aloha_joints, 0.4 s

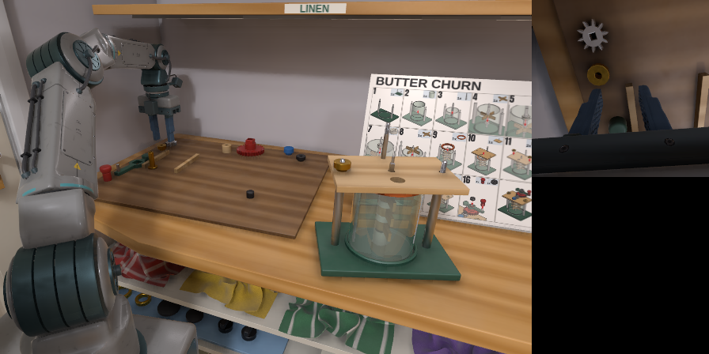R joints -32 47 -38 60 26 81 12, 675 153 60, 0 -2 -100, -20 -98 2, 40. Torso joints 393. Base. Camera -259 -333 390, 89 17 -42, 19 -98 0
[-0.566, 0.816, -0.663, 1.041, 0.453, 1.418, 0.203, 0.37, 0.393, 0.000, 0.000, 0.000]

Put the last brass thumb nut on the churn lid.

[-0.528, 0.891, -0.626, 0.881, 0.459, 1.477, 0.174, 0.37, 0.393, 0.000, 0.000, 0.000]
